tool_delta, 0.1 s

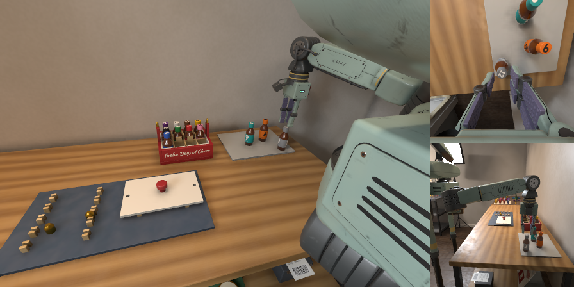R 285 285 689, -1 100 0, -17 0 99, 30. Base. Camera 418, 2 50 87, 100 -3 0

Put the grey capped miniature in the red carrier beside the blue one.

R500500503500500500500 B500500500
